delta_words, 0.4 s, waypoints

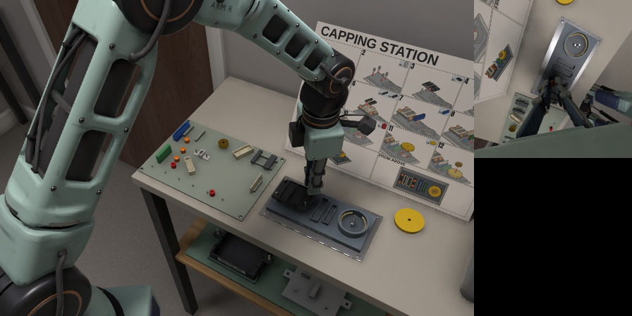R 109 701 558, -1 100 1, 14 1 -99, 12. Base. Camera 775, -5 74 67, 100 6 0

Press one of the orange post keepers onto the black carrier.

R left 1 down 5 away 1 tipaway 0 close 5 B500500500
